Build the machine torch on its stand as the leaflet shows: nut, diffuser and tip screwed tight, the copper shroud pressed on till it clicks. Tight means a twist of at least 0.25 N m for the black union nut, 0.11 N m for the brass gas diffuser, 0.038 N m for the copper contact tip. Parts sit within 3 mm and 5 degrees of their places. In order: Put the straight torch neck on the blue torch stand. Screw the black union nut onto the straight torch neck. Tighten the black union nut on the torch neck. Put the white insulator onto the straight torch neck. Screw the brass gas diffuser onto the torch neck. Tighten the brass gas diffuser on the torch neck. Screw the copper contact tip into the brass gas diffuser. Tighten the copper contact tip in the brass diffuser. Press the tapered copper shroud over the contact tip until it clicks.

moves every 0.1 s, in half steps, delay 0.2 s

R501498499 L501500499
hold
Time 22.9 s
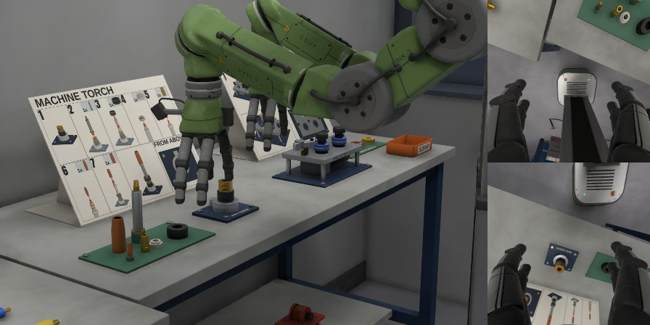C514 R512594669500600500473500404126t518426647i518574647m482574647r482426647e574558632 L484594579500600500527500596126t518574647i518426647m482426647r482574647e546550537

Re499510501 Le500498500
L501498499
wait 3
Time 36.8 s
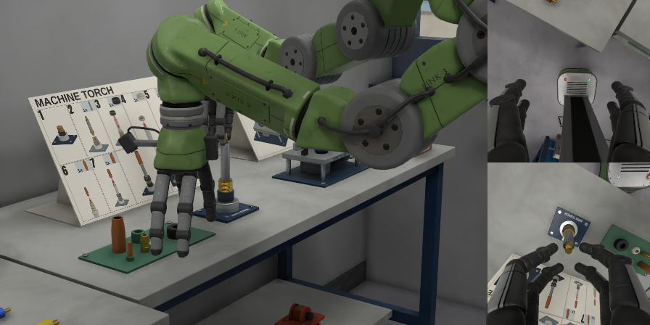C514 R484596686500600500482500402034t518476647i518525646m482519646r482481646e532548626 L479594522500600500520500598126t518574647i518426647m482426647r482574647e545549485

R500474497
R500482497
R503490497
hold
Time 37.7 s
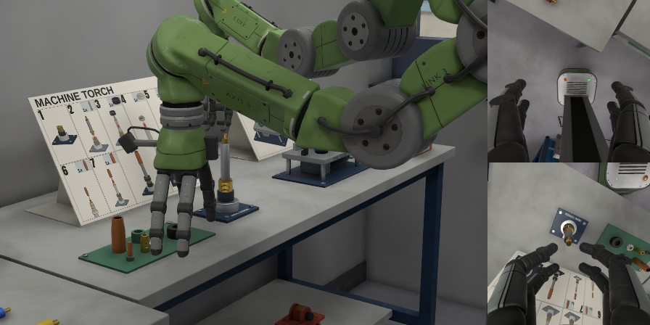C514 R485590686500600500481500402032t518476647i518524646m482524646r482476646e531545626 L479594523500600500520500598126t518574647i518426647m482426647r482574647e545549485

R471514429500462500500
R461536409500440500500
R456554397500424500500
R456570397500416500500
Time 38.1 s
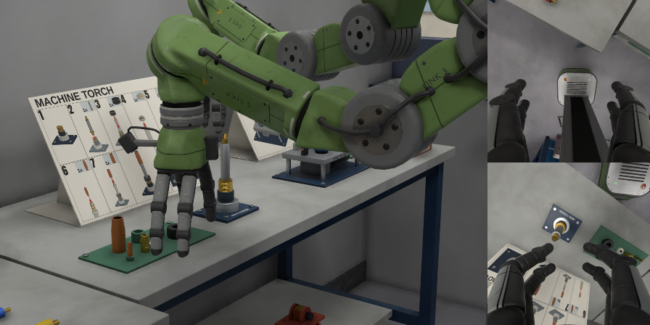C514 R481590677500600500496500400045t518469647i518531646m482531646r482469646e531547621 L479594523500600500520500598126t518574647i518426647m482426647r482574647e545549485

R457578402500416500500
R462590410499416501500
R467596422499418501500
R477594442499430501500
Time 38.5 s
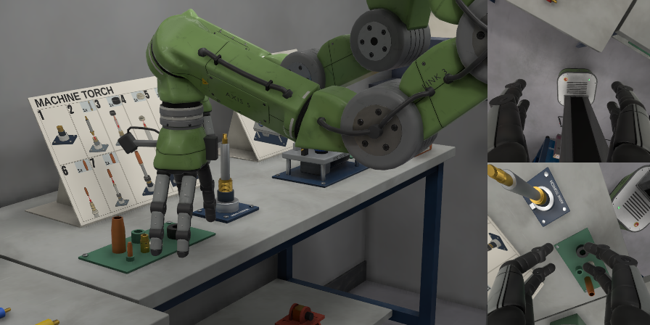C514 R472603656500600500551500414046t518469647i518531646m482531646r482469646e531554609 L479594522500600500520500598126t518574647i518426647m482426647r482574647e545549485

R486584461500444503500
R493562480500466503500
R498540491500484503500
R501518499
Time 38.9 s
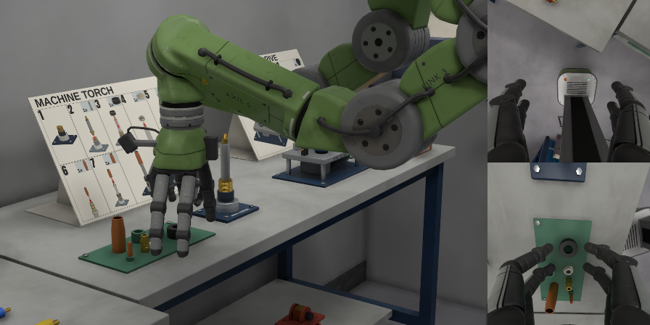C514 R466623643501600500587499451046t518469647i518531646m482531646r482469646e531560603 L479594522500600500520500598126t518574647i518426647m482426647r482574647e545549485

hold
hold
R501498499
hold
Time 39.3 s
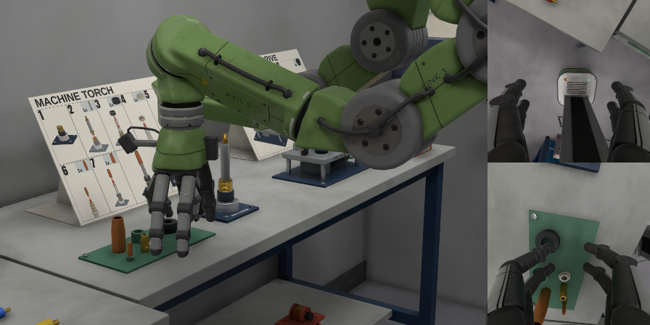C514 R466629642500600499590500457046t518469647i518531646m482531646r482469646e532561602 L479594522500600500520500598126t518574647i518426647m482426647r482574647e545549485

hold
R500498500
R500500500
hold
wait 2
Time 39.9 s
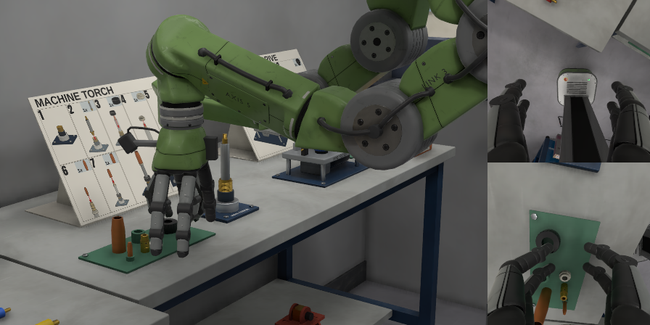C514 R465629642499600499590500457046t518469647i518531646m482531646r482469646e532561602 L479594522500600500520500598126t518574647i518426647m482426647r482574647e545549485

R501490501501490499500
R497482506501478499500
R488480516500458500500
R482486527500442500500
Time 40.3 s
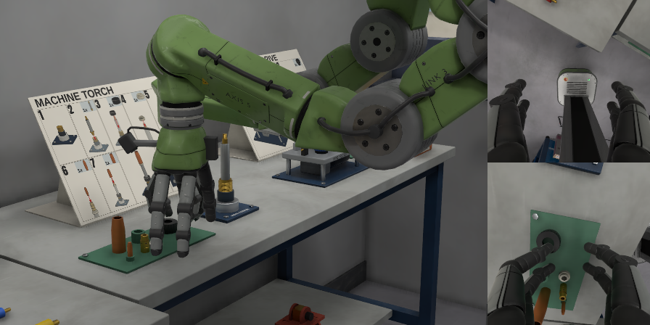C514 R465628643500600500592500461046t518469647i518531646m482531646r482469646e531561602 L479594522500600500520500598126t518574647i518426647m482426647r482574647e545549485

R479496533500434500500
R480508532500436500500
R488512522501450501500
R494512511500468503500
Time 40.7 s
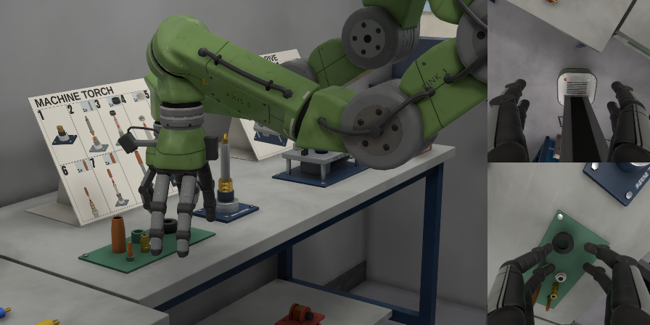C514 R461626648501600500600499502046t518469647i518531646m482531646r482469646e527557606 L479594522500600500520500598126t518574647i518426647m482426647r482574647e545549485

R499508501501484501500
hold
hold
R501498499
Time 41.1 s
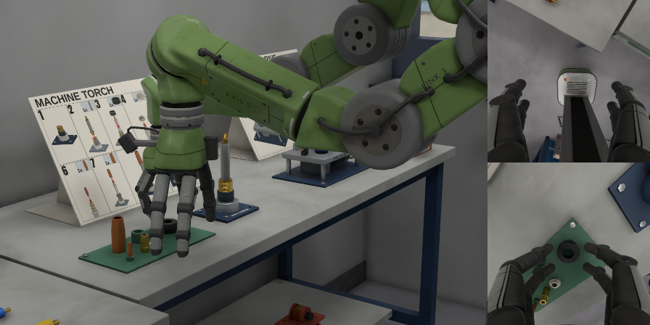C514 R459629651500600500597500522046t518469647i518531646m482531646r482469646e524555609 L479594523500600500520500598126t518574647i518426647m482426647r482574647e545549485

R501500499
R501508499
R502516496
R502520496
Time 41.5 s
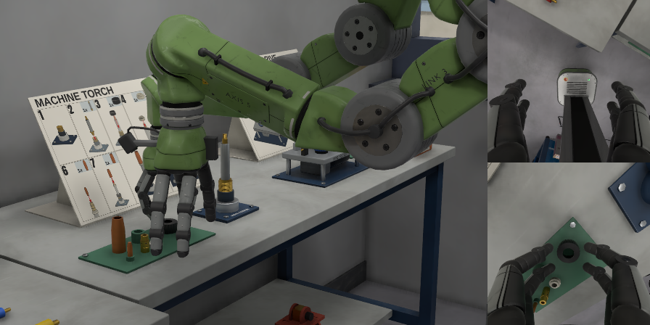C514 R460629651500600500598500522046t518469647i518531646m482531646r482469646e524555609 L479594522500600500520500598126t518574647i518426647m482426647r482574647e545549485

R503520497
R501512499
R501504499499500501500
hold
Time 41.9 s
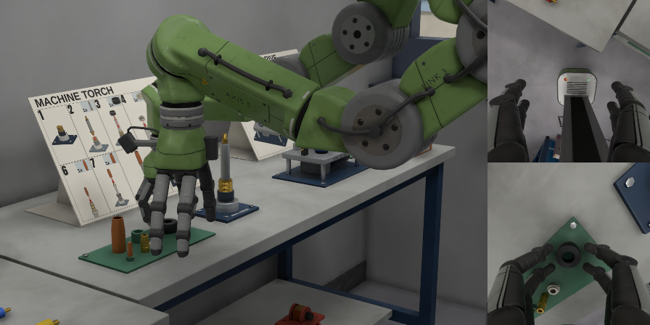C514 R460633651500600500598500522046t518469647i518531646m482531646r482469646e523555609 L479594522500600500520500598126t518574647i518426647m482426647r482574647e545549485

hold
Rt500503500i500498500m500498500r500502500
Rt500505500i500496500m500495500r500505500
Rt500505500
Rt500505500i500496500m500495500r500505500
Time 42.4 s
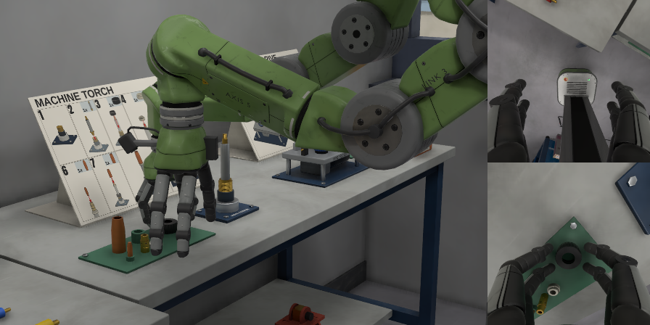C514 R460634651500600499598501522045t518470647i518531646m482531646r482469646e523555609 L479594522500600500520500598126t518574647i518426647m482426647r482574647e545549485

Rt500505500i500496500m500496500r500504500
Rt500505500i500496500m500496500r500504500
Rt500505500i500496500m500496500r500504500
Rt500505500i500496500m500496500r500504500
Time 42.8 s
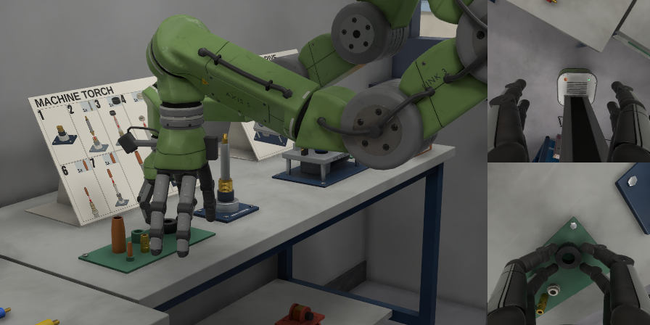C514 R460634651500600499598501522033t518477647i518526646m482525646r482475646e523555609 L479594522500600500520500598126t518574647i518426647m482426647r482574647e545549485

Rt500505500i500496500m500496500r500504500
Rt500500499i500496500m500501500r500504500
Rt500499499i500501500m500501500r500504500
Rt500505499i500495499m500494499r500504499
